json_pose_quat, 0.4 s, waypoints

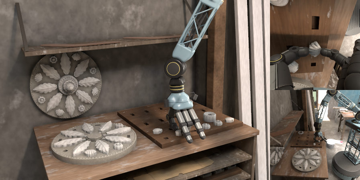R 615 -130 33, -10 4 -99, -90 43 11, 29, tips 0 -28 157, 30 115 165, 0 24 160, -30 112 168. Base. Camera 36 867 541, 61 -75 -27, -78 -62 -5
{"arm": {"position": [0.615, -0.130, 0.033], "rotation": [0.029, 0.533, -0.844, -0.045], "gripper": 0.029, "thumb": [0.000, -0.028, 0.157], "index": [0.030, 0.115, 0.165], "middle": [0.000, 0.024, 0.160], "ring": [-0.030, 0.112, 0.168]}, "base": [0.000, 0.000, 0.000]}

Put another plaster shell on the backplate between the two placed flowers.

{"arm": {"position": [0.615, -0.130, 0.058], "gripper": 0.014, "thumb": [0.000, -0.023, 0.155], "index": [0.030, 0.109, 0.169], "middle": [0.000, 0.016, 0.157], "ring": [-0.030, 0.113, 0.167]}}
